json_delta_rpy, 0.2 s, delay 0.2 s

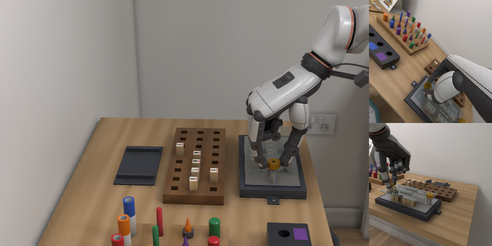R 343 -294 79, 1 -1 -100, 99 -11 1, 9, tips 21 44 177, 22 89 179, 9 62 94, -14 58 83, -30 58 75. Base. Camera 781 586 642, -25 -86 -44, -96 28 -2

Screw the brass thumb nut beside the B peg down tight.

{"arm": {"grip": 0.06, "thumb": {"thumb_x": 0.1, "thumb_y": -6.8, "thumb_z": 1.2}, "index": {"index_x": -1.1, "index_y": 9.5, "index_z": 1.6}, "middle": {"middle_x": 0.1, "middle_y": 0.0, "middle_z": 2.7}, "ring": {"ring_x": 0.3, "ring_y": -1.4, "ring_z": 2.6}, "little": {"little_x": -1.1, "little_y": 0.4, "little_z": 1.3}}}
